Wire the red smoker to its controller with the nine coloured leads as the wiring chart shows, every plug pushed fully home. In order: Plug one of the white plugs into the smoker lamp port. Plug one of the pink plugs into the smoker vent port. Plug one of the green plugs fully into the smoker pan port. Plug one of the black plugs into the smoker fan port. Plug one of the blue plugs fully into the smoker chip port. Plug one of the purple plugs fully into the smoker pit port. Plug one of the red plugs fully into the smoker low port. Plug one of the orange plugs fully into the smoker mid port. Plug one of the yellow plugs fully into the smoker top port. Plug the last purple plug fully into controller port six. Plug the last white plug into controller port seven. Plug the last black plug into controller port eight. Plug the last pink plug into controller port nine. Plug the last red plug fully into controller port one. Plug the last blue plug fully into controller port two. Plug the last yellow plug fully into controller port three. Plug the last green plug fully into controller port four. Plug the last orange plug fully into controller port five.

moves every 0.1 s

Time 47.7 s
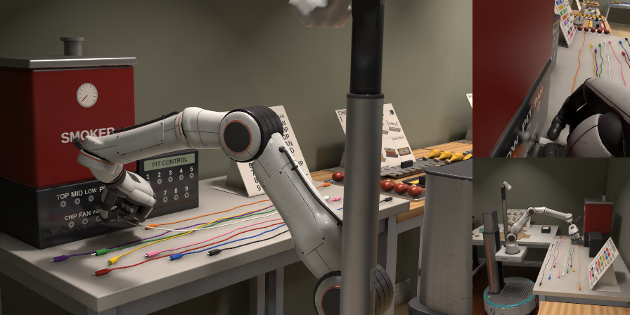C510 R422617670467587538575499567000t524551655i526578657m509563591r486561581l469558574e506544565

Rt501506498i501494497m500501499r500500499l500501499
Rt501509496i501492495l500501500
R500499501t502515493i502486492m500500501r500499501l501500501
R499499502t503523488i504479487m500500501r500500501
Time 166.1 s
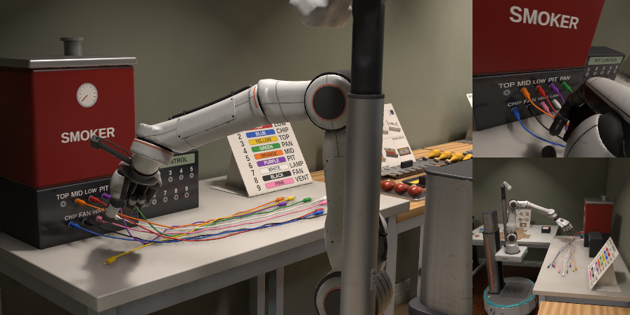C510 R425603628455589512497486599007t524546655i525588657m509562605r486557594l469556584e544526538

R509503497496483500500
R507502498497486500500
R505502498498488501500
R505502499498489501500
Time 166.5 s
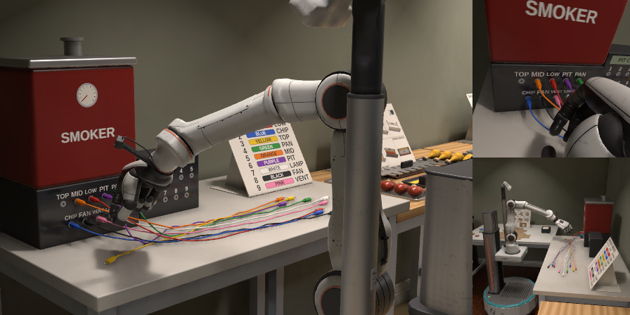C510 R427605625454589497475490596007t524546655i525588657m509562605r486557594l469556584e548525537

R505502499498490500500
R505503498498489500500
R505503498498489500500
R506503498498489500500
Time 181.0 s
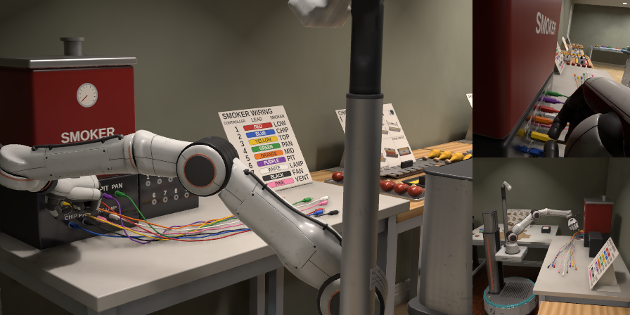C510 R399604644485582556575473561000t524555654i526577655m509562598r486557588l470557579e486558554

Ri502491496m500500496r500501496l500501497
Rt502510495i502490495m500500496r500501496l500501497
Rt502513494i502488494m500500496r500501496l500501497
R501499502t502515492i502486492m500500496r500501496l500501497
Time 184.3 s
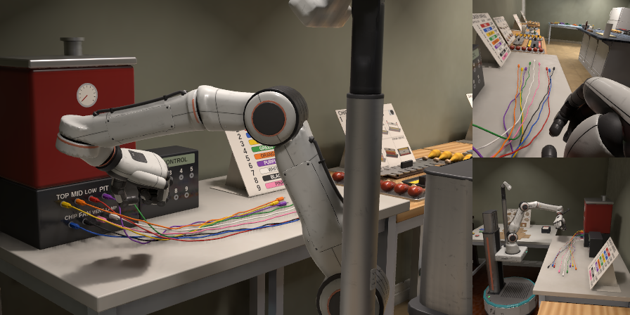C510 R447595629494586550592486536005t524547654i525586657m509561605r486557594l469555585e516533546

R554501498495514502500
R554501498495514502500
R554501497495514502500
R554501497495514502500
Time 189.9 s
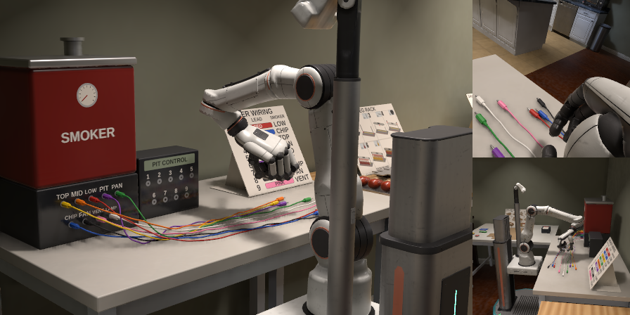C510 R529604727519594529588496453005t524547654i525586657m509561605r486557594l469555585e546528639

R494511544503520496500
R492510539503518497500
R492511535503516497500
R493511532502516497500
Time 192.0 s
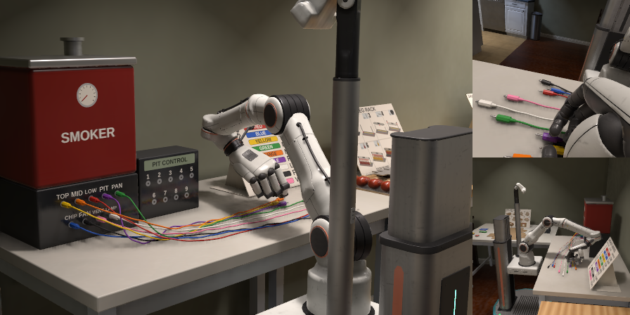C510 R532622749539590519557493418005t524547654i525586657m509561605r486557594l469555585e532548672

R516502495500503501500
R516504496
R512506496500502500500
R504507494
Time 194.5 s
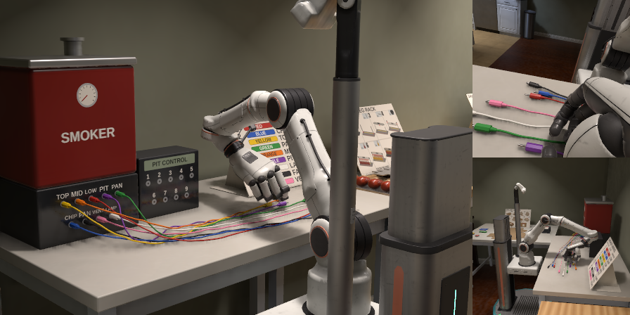C510 R531622740539590517553493416005t525547654i525586657m509561605r486557594l469555585e533544668

R501500501500497500500
R501499503501494499500
R502499505502492499500
R502500506502491499500
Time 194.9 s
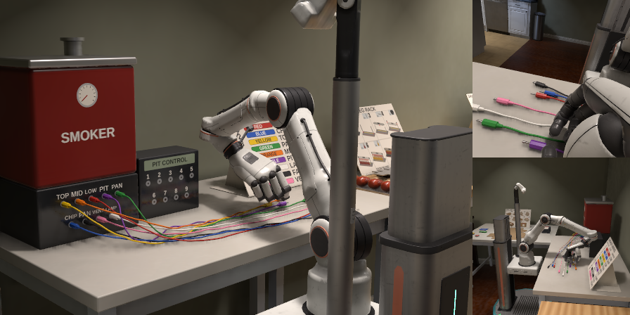C510 R532622742539590521560493420005t525547654i525586657m509561605r486557594l469555585e533543666

R502500505501491499500
R501499503501493499500
R501499502501496500500
hold
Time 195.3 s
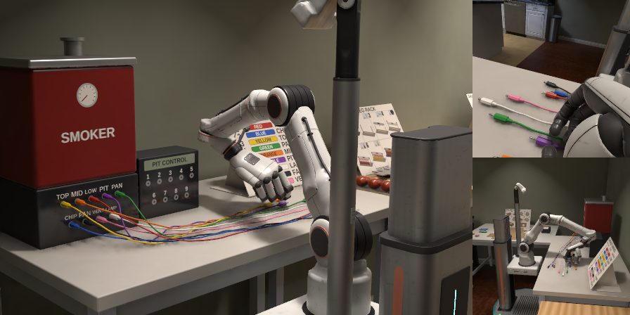C510 R532623744537589527568494427005t525547654i525586657m509561605r486557594l469555585e533541664

hold
hold
R502500498
R504502498
R506505497500501500500
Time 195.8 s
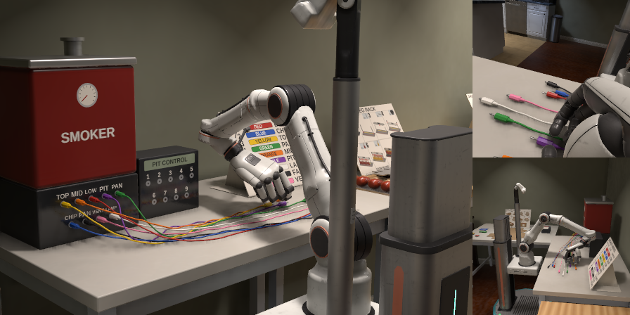C510 R533623744537589527568494427005t525547654i525586657m509561605r486557594l469555585e534541664

R506507497
R505508497500501500500
R504507497
R503505498
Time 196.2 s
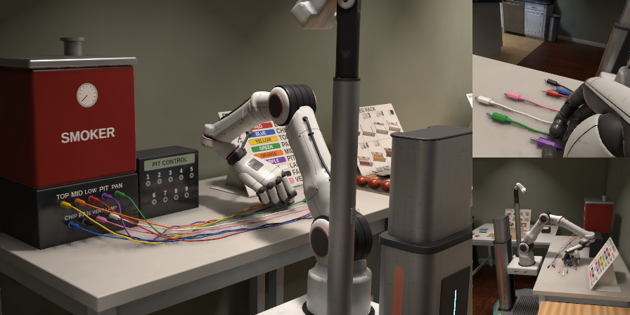C510 R535627743538589526567494426005t525547654i525586657m509561605r486557594l469555585e534541664

R502503499
hold
hold
hold
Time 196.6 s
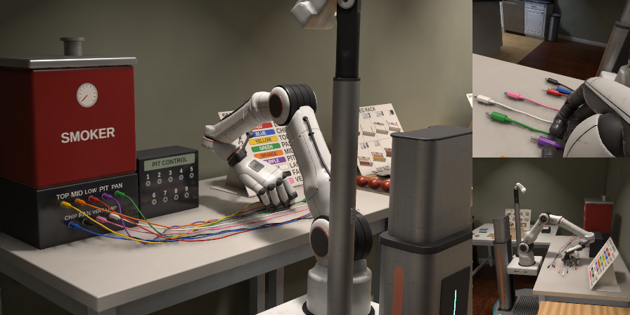C510 R535627743537589526567494426004t525548654i525586656m509561605r486557594l469555585e534541664

Rt499502500i500498500
Rt499504500i500495500
hold
Rt499503500i500495500
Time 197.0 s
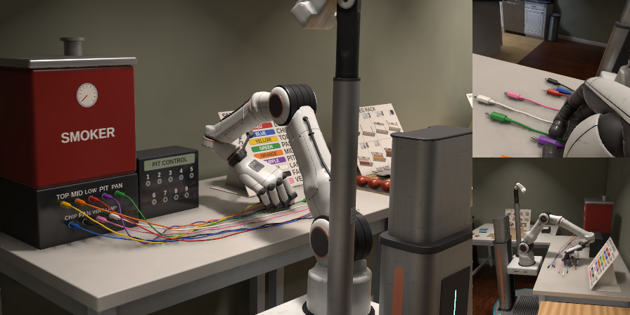C510 R535627743537589526567494426000t525551654i525583657m509561605r486557594l469555585e534541664

Rt500503500i501495500
Ri501495500
Rt500500499i500498499
Rt500503499i500496498m500500497r500501498l501500498
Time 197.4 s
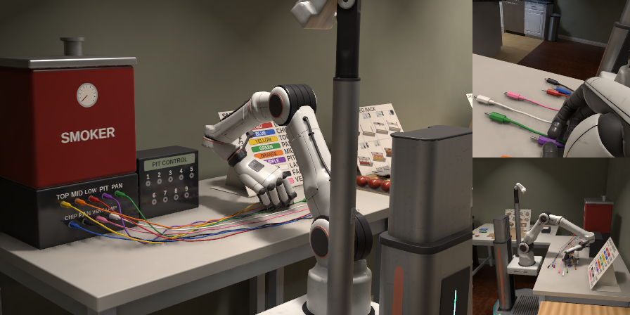C510 R535627743537589526567494426000t525552654i526580657m509562605r486557594l469555585e534541664

R500500500m500500496r500500496l501501496
Rt500504499m500500495r500500496
Ri501496498m500500495r500500496l500500496
R501499499t500505498i501495498m500500495r500501496l500501497
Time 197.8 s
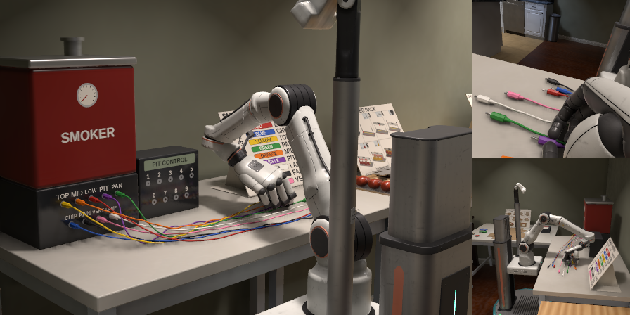C510 R535627743537589526567494426000t525552654i526580656m509562600r486557589l470556580e534541664

Ri501494498m500500496r500501496l500501497
Rt500506497i501494497m500500496r500501496l501501497
Rt500504498i500496498m500500496r500501496l501501497
R501496499m500501496l500501497
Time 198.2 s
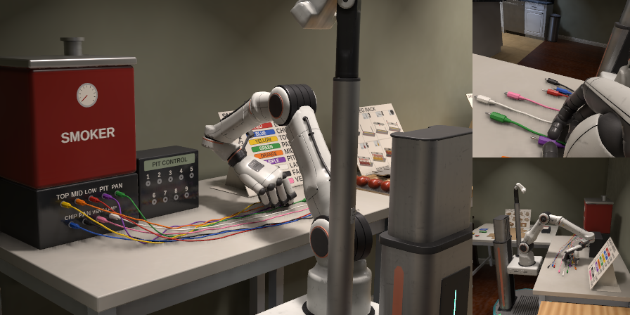C510 R535627743537589526567494426000t525552655i526579656m510562594r486558584l470558576e534541664

R500492499r499502498
R498485498r499502498
R496479497501498500500
R488474492501494501500
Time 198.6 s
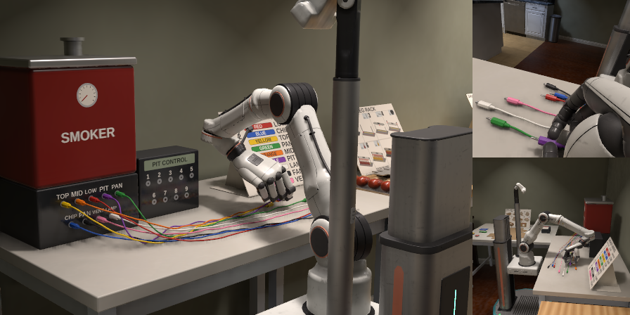C510 R534621742537589527568494427000t525552655i526579656m510563592r486560582l469558574e535540662

R480475486501491502500
R471482479502485504500t500505498i501495498m500501499l501500499
R464492474502480506500t500506498m500501498r500501499l500501499
R461497472502478507500t500505498r500501498
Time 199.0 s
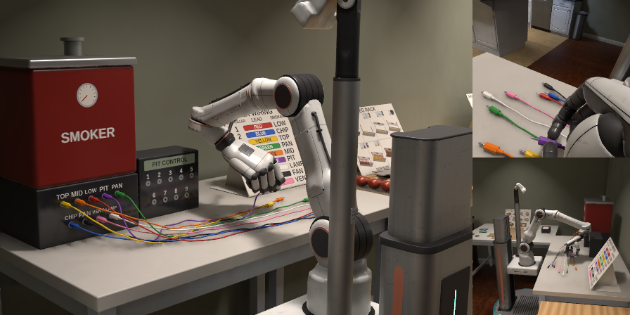C510 R521614735524590536583500444000t524552655i526579657m510564591r486560581l469559574e537533648

R462497472501477507500t501506497l500501499
R462497472501477507500i501494497
R461497472501477508500t501507497i501493497m500500499
R462497473501477508500t501508496i502492496
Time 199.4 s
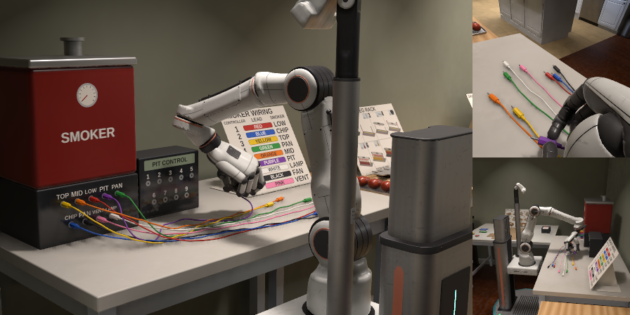C510 R502614723501590544597510476000t525552655i526579657m510564590r486561580l469560573e543528634

R463497474500477508500
R462498474500476508500
R462498474501476508500i501492496
R462498474501477508500
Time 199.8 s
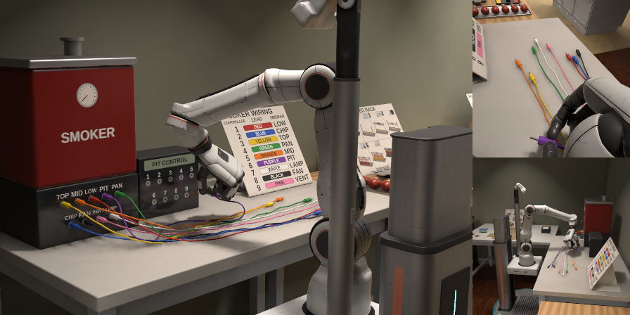C510 R484613712477588541597521511000t525552655i527579657m510564589r486561580l469560573e551526625

R462498475500476508500
R461498476500476508500
R461498476501476508500
R465500480501479507500
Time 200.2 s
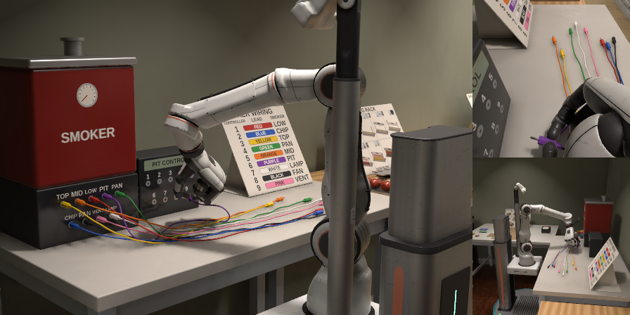C510 R465613700455584531585529545000t525552655i526579657m510564589r486561580l469560573e558525621

R468502485500481506500
R474507495500487505500
R481510504500493503500
R489510508
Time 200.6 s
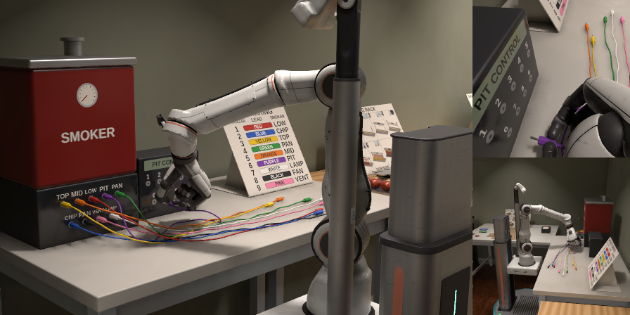C510 R452615697445581522572533560000t525552655i526579657m510564589r486561580l469560573e556525621

R495507507
R499502504
R500500502500500501500t500508497i501493497
Rt500505498i500495498r500501499l501500499
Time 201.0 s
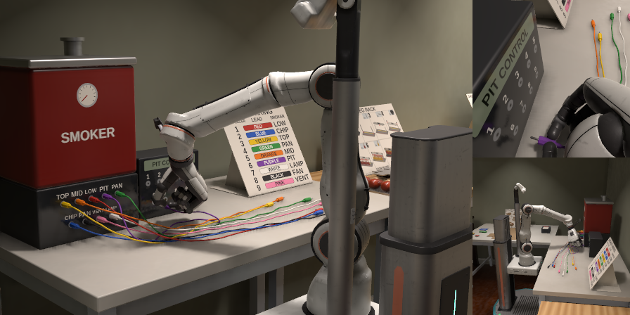C510 R450617698444580521572534561000t525552655i526579657m510564589r486561580l469560573e554525622

Ri500496498l501499500
Rm500500501r500500501
Rm500500502l501499501
hold
R502500501
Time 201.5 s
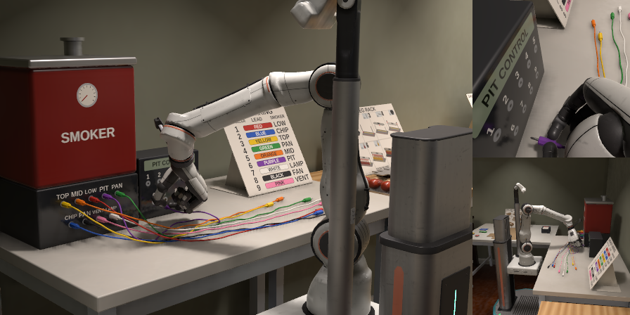C510 R450617698444580521572534561000t524552655i526579657m510564591r486561581l469559573e554525622

hold
R501499501
hold
hold
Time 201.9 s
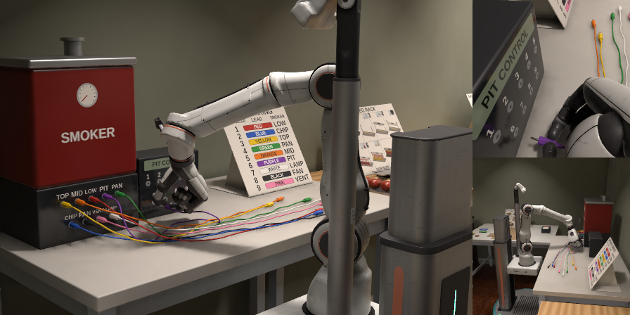C510 R451617699444580521572534561000t524552655i526579657m510564591r486561581l469559573e554525622

R500499501499500500500
R500499502498499499500
R499499504497499497500
R498498506496498496500
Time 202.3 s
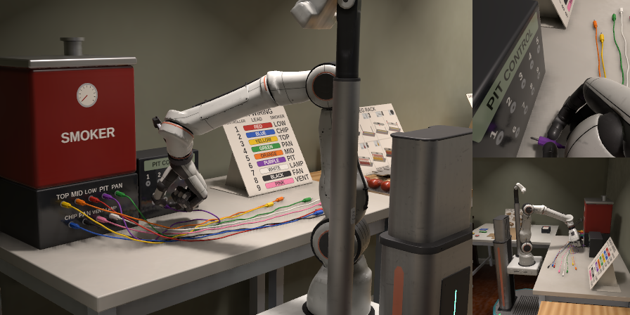C510 R450617700446582518572534560000t524552655i526579657m510564591r486561581l469559573e553525623

R496498509496498496500
R495499510496498497500i501495498l500500501
R495499508498499498500
R496499507
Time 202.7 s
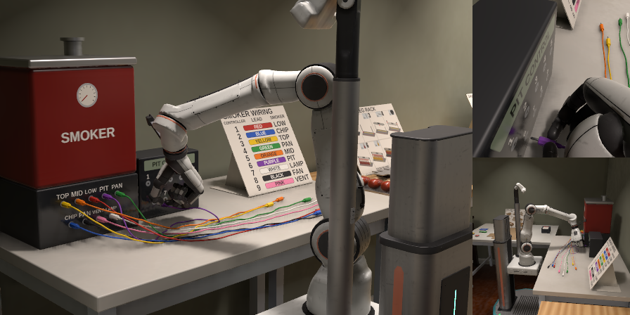C510 R448617703449585512572534561000t524552655i526579657m510564591r486561581l469559574e548526626

R497499505500500500500l501500500
R498499504
R499498502
R499499502
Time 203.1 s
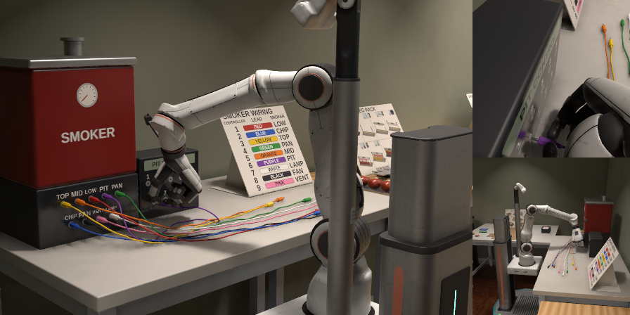C510 R447617705449585512572534561000t524552655i526579657m510564591r486561581l469559574e546527627

hold
hold
Ri501495497
Rt501506497i501494497m500500499l500500499
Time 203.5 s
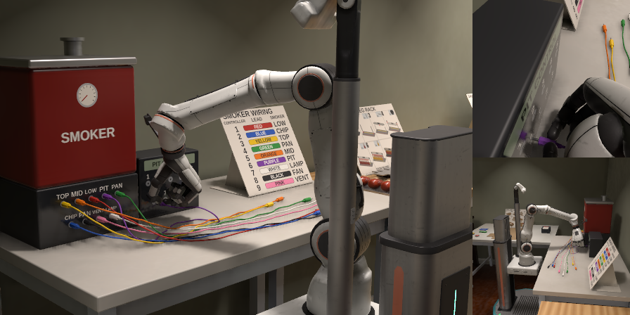C510 R447617705449585512572534561000t524552655i526579657m510564591r486561581l469559574e546527627

Rt501508496i501492496
R499500501t502512494i502489494
R499500502t502509496i502491496r499500499
R499500503t502511495i502490495
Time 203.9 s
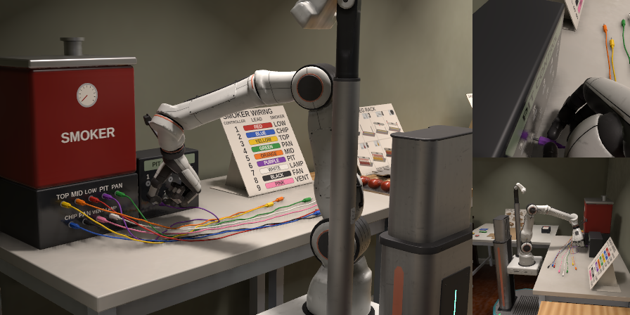C510 R446617705449585512572534561000t524552655i526579657m510564590r486561580l469559573e545527627

R498499503t502512495i502489494m500500499r500501499
R497500503t502513494i502488493r500501499l501501500
R498500503t503515493i503486492
hold
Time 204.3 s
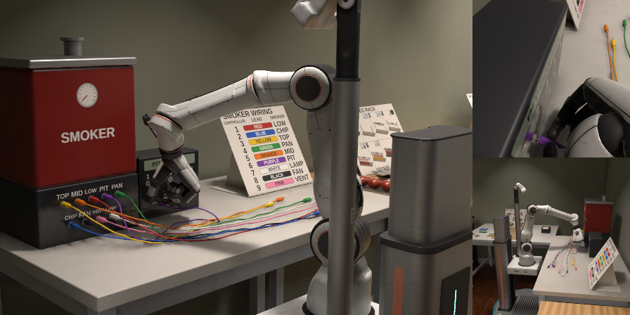C510 R445617706449585512572534561000t524553655i526579657m510564589r486561580l469560572e544527628

hold
Rt503514493
hold
Rt502511495i501489494
R500499501t501504498i500496498
R501500500t500499500i500501500
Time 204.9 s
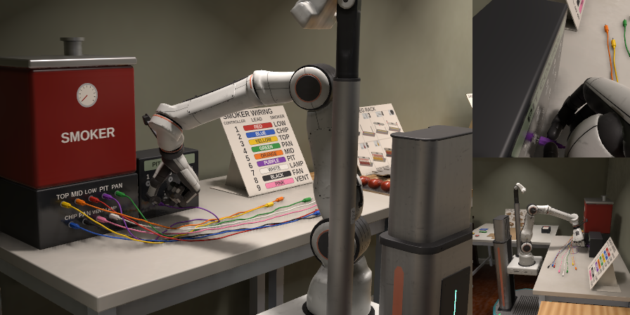C510 R445617706449585512572534561000t523552655i526579657m510564589r486561580l469560572e544527628

R502500499
Rt500498500i500502500
R503500497t500497500i500503500
R505501494t500496500i500504500
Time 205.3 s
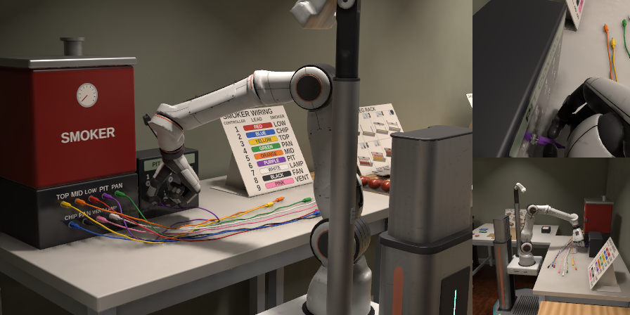C510 R446617705449585512572534561001t524550655i526581657m510564589r486561580l469560572e545527628

R505503493
R503504494t501500500m500498507r500497504l501497504
R502502496i499501500m499499508r500498504l500498504
Rm499501510r500497509l501497508
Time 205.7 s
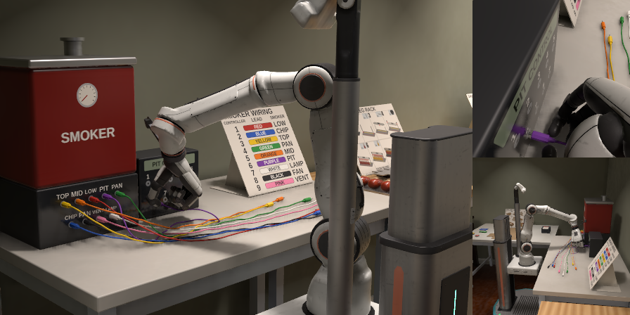C510 R447619703449585513572534561003t524548655i526584657m509562595r486559583l469557575e546526627

Ri499500499m499500509r500499505l501499505
Rm500499507
Rm500499505r500500503l500500502
Rt500503500i500497500r500499506l500499504
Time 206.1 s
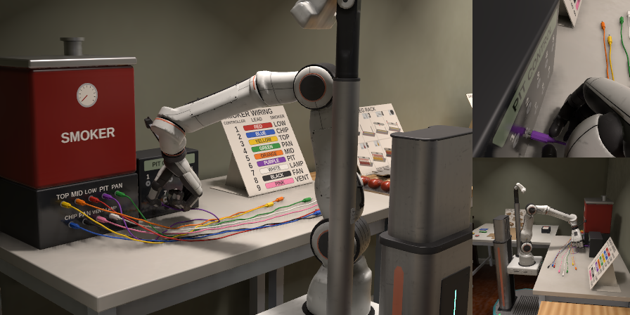C510 R447619703449585512572534561003t524549655i525585657m509561604r486558589l469556581e546526627

Rt500505499i501495500r500499505
Rt500505500
Rt500504500i501495500
Rt500503500i500495500
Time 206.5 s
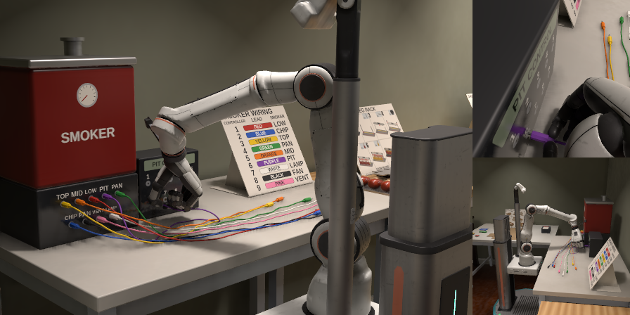C510 R447619703449585512572534561000t525554655i526580657m509562605r486557594l469555584e546526627

Rt500502498i500496498
Rt502511494i502489493m500500497r500501497l501501497
Rt503518490i504482489m500500495r500500496l501501496
Rt502515493i503486492r500500496l502501496
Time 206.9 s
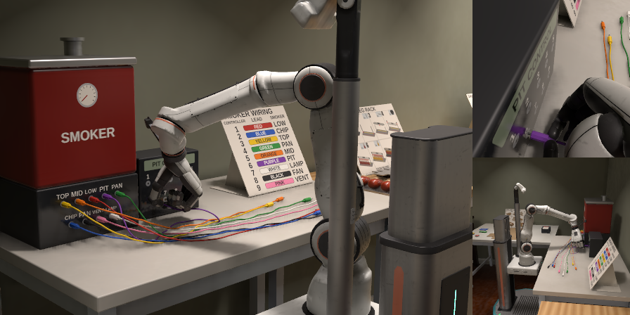C510 R447619703449585512572534561000t525555654i526577656m509562602r486558591l470556582e546526627

Rt501510496i502490496m500500495r500500496l501501496
Rm500500496r500500496
Rt501511495i501489495m500500496r500501496l500501497
Rt501510495m500500496r500501496l500501497
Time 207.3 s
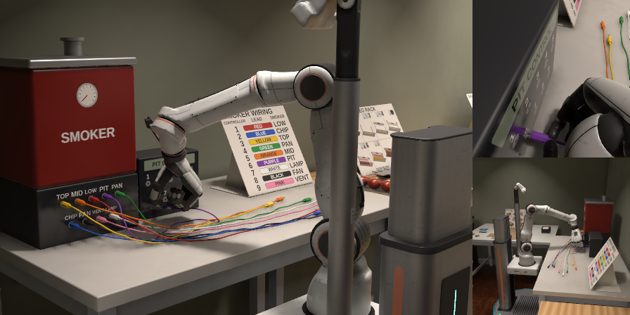C510 R447619703449585512572534561000t525555654i527577657m509562597r486558586l470557577e547526627

Rm500500496r500501496l500501497
R500499501i502490495m500500496r500501496l500501497
R499499502m500501496r500501496l500501497
R498500503t501512495i502489494r499501497l500501498
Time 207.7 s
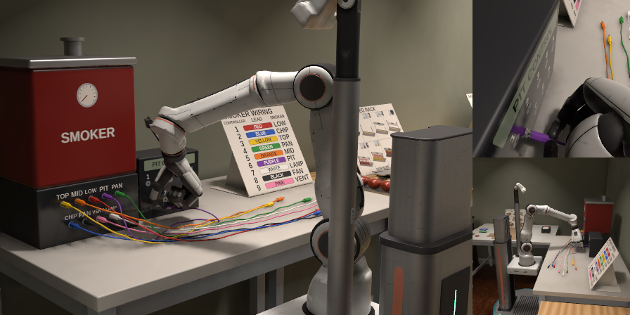C510 R447619703449585512572534560000t524555654i526577656m509562592r486559581l469558573e546526627

R497500504t502514493i503486492m500502498r499502498
R496499504t503516492i503484491
R496498504t504518491i504482490m500501499r500502499
R495498505t504520489i502480488
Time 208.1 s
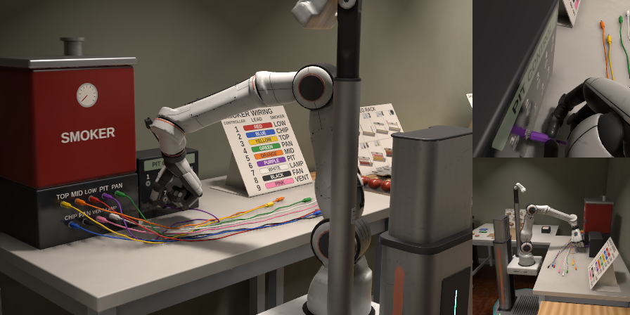C510 R447619703450585513573534560000t524556654i529577656m509564589r486560580l469559572e546527627

R494499506t503522488i501478487
R495500505
R494499505
hold
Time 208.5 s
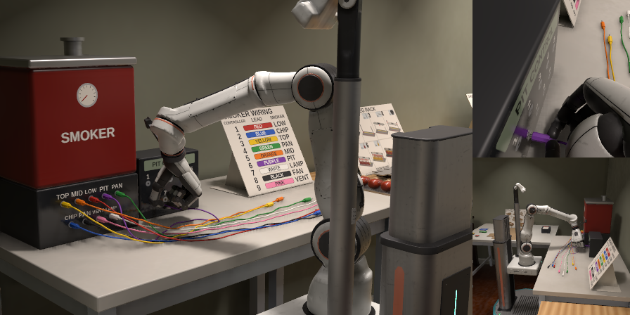C510 R447619704449585513573534560000t522557653i527577656m509564589r486561579l469559572e545527627

hold
R496498502
R498497499
hold
R497498502
